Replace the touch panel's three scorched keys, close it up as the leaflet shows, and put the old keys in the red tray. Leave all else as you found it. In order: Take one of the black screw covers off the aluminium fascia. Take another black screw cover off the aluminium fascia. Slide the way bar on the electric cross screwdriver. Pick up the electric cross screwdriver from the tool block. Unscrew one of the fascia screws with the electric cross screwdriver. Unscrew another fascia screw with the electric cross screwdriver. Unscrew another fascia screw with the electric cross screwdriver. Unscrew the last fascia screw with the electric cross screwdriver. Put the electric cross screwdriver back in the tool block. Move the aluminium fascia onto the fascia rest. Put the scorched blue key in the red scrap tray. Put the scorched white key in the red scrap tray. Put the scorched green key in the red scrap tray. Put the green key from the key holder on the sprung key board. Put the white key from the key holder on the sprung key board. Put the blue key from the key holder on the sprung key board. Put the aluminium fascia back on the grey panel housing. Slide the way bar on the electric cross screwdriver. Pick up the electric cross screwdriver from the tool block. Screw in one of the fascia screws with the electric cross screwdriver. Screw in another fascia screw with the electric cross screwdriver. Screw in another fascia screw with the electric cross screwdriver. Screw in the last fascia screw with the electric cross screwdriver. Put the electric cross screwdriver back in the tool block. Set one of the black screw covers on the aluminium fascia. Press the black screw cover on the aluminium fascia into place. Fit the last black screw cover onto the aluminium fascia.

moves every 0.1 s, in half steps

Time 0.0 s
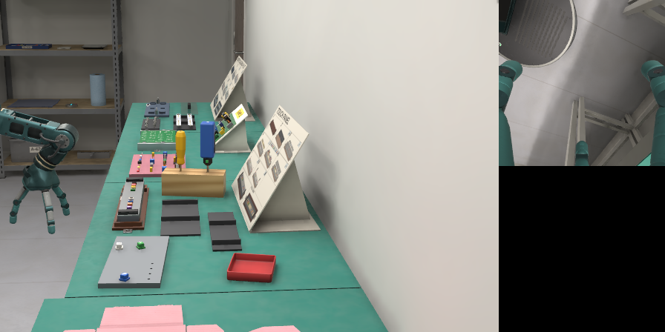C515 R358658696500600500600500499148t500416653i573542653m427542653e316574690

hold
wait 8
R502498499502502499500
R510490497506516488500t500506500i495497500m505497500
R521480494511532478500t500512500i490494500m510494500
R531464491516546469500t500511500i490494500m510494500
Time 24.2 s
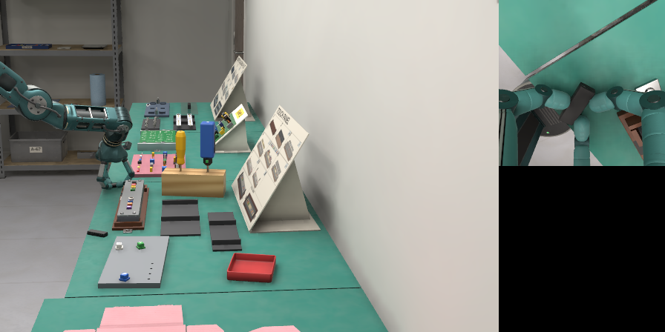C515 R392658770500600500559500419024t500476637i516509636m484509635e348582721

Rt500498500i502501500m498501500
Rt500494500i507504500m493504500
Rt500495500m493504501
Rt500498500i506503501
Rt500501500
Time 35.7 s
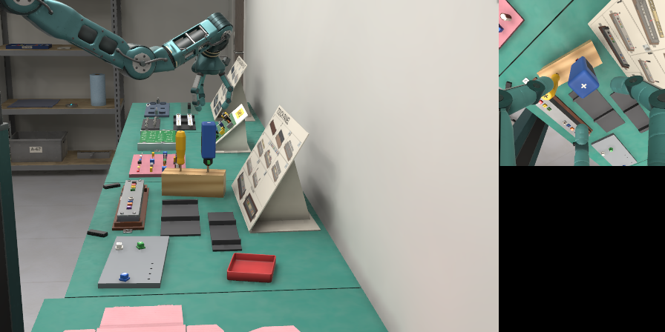C515 R468586757500600500545500411078t500453652i541523652m459524652e423551710

R500486500
hold
hold
hold
hold
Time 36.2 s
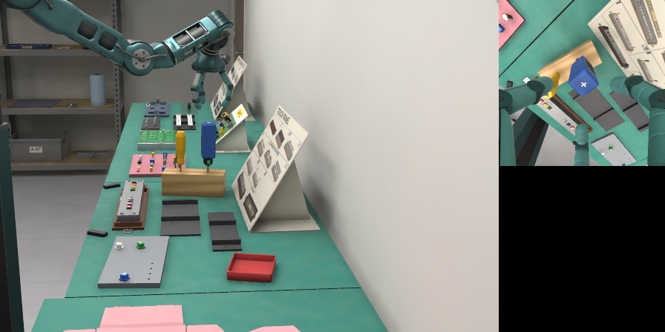C515 R468586757500600500545500411078t500453652i541523652m459524652e422548710

R499522498500494500500
R499546498500486500500
R497572500500476500500
R498582501500470500500
R498590501500478500500
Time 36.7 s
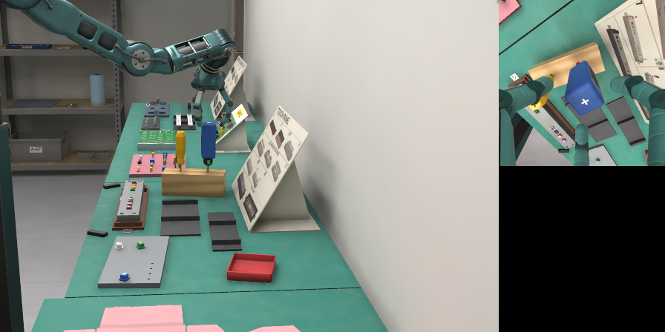C515 R468601757499600500560500420078t500453652i541523652m459524652e422548710

R500588500
R500586500
R502580499
R502562499
R500544500
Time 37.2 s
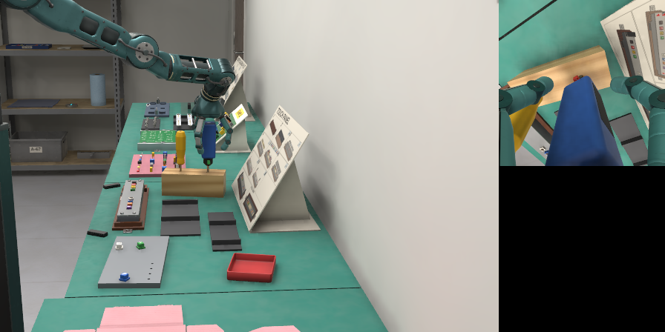C515 R468621757500600500561500421078t500453652i541523652m459524652e425544711

R500524500e516460510
Re509472505
hold
R500500500
hold
hold
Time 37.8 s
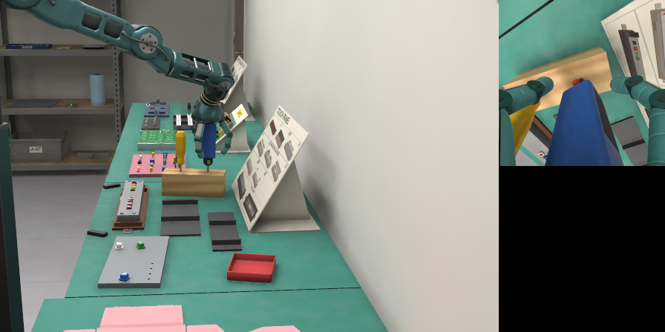C515 R468623757500600500561500421078t500453652i541523652m459524652e427538712

R500500500
R500504500
R500510500e500510500
R500510500
hold
hold
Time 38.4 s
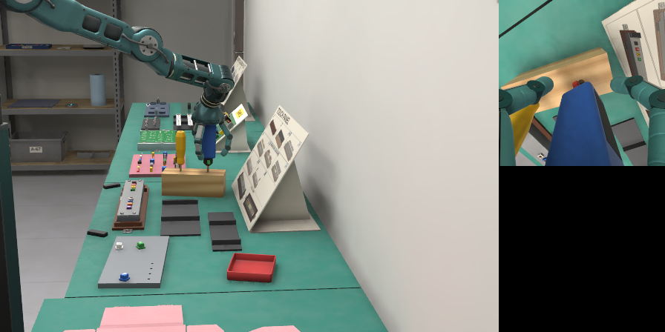C515 R468624757500600500561500421078t500453652i541523652m459524652e427539713

hold
Rt500503500i498499500m502499500
Rt500505500i496498500m504498500
Rt500505500
Rt500505500i496498500m504498500
Rt500505500i496498500m504498500
Rt500505500i496498500m504498500
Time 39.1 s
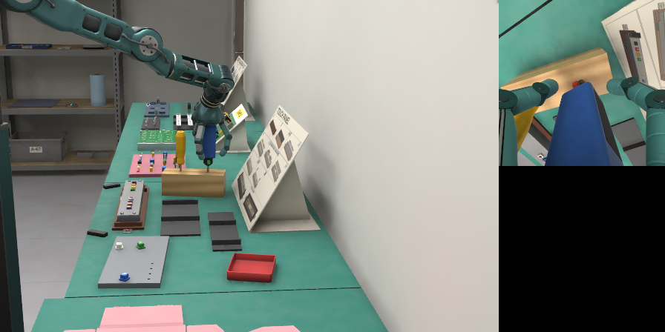C515 R468624757500600500561500421066t500460652i536521652m464521652e427539712

Rt500505500i496498500m504498500
Rt500505500i496498500m504498500
Rt500505500i496498500m504498500
Rt500505500i496498500m504498500
Rt500505500i496498500m504498500
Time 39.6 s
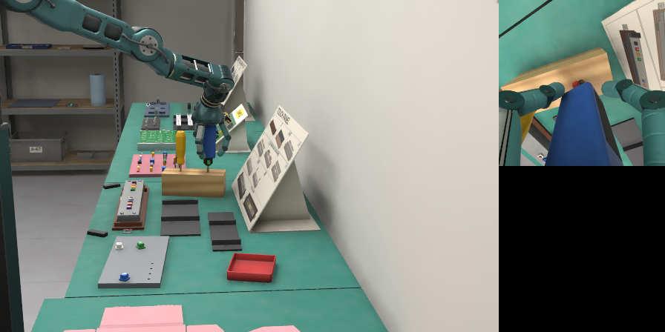C515 R468624757500600500561500421052t500468652i530518652m469518652e427539712

Rt500505500i496498500m504498500
Rt500500499i496498500m499500500
Rt500499500i496498500
Ri496498501
Ri496498500
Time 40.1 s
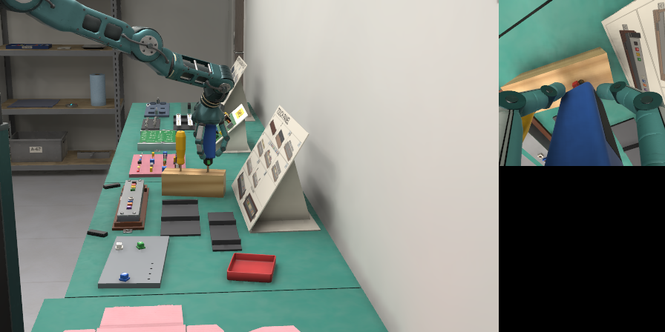C515 R468624757500600500561500421047t500469653i525514653m469518652e427539712

Ri499499500
Rt500513496i486492494m515491495
Rt500525489i472484483m530483485
Rt500532483i463478473m538478476
Rm537479477
Ri465480475
Rt500529485
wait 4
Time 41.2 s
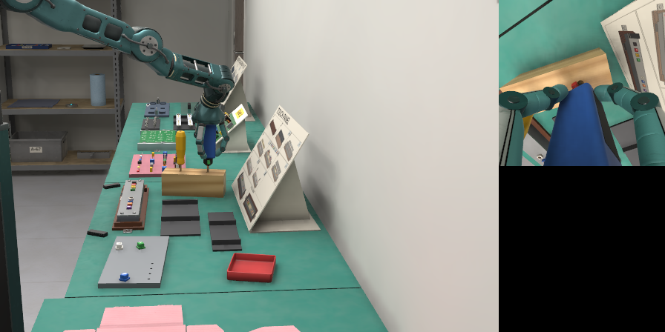C515 R468624757500600500561500421040t500472652i522513651m472516651e427540712

R497484500e481540489
R497468500
R496442498
R496418498
R498414497
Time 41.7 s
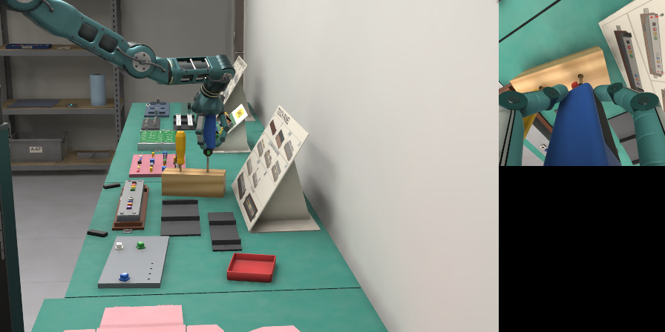C515 R468614757500600500561500421040t500472652i522513651m472516651e422550709

R498418497
R489436483498514501500
R481454464500532500500
R468476444500546500500
R461482431500554500500
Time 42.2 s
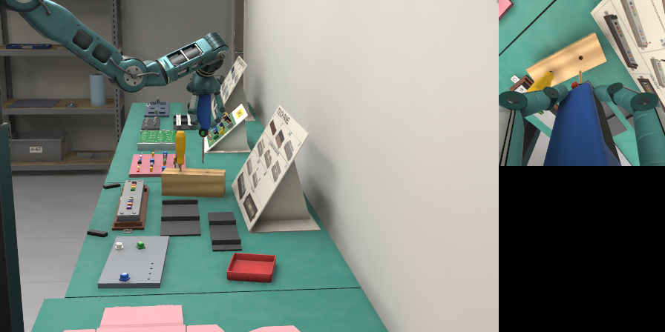C515 R464600751500600500545500411040t500472652i521512651m472516651e416560704

R456488422500558500500
R455492421500558500500
R452498418500558500500
R452502413498558501500
R446506403498556501500
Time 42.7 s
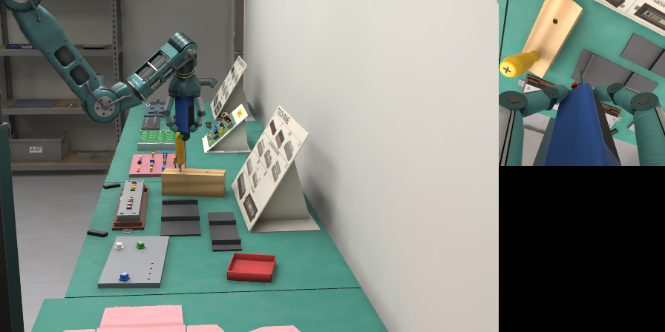C515 R452599730500600500495500400040t500472652i521512651m472516651e400578690

R441508394498554501500
R436512387500548500500
R435516386500540500500
R435520386497534500500
R438524386497532500500
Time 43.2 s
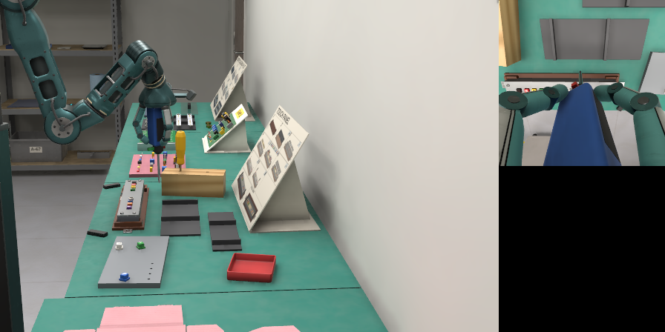C515 R436603702500600501457501410040t500472652i521512651m472516651e378588676

R441530394498532501500
R447536404498532501500
R460538427497524500500
R477536455497516500500
R491524479
